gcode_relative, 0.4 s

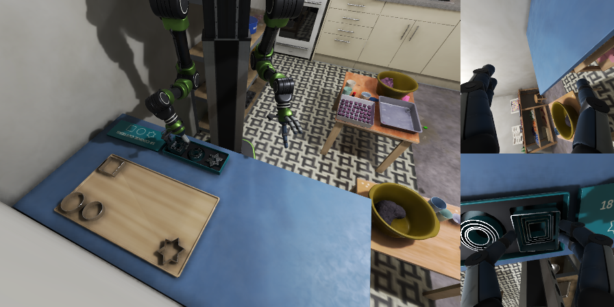R 358 -245 846, -5 -10 -99, -43 -90 11, 66, tips 0 -42 145, 12 41 147, -12 41 147. L 422 274 941, 94 14 -32, -31 -5 -95, 126, tips 0 75 145, 12 -74 147, -12 -74 147. Base. Camera 1058 -22 1612, -64 3 -77, 3 100 1

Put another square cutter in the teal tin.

T1 G91 G1 X0.2 Y0.6 Z-4.9 A0.0 B0.0 C0.0 S51.2
